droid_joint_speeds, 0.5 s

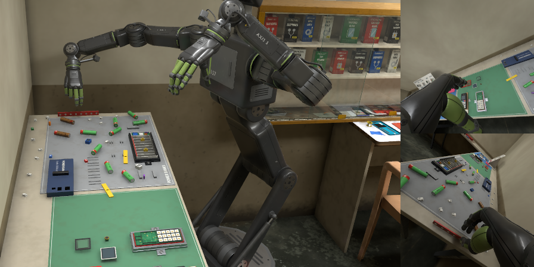R joints 79 65 -101 44 140 -78 -104, 463 -520 62, 0 0 -100, 32 95 0, 14, tips 15 32 124, 24 61 126, 7 61 125, -10 40 66, -21 39 59. L joints 112 66 -70 108 86 -98 41, 446 309 412, 0 0 -100, -100 0 0, 96, tips 15 12 123, 21 -106 124, 4 -106 125, -13 -107 122, -28 -104 102. Torso joints 471. Base. Camera 1130 1315 840, -53 -73 -43, -83 56 7

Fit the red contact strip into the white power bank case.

[0.01, 0.01, 0.00, 0.03, -0.01, 0.01, 0.02, 0.86, 0.000, 0.000, 0.000, 0.000, 0.000, 0.000, 0.000, 0.000, 0.000, 0.000, 0.000, 0.000, 0.000, 0.000, 0.000, 0.00, 0.00, 0.00, 0.00, 0.00, 0.00, 0.00, 0.00, 0.000, 0.000, 0.000, 0.000, 0.000, 0.000, 0.000, 0.000, 0.000, 0.000, 0.000, 0.000, 0.000, 0.000, 0.000, 0.000, 0.000, 0.000, 0.000]
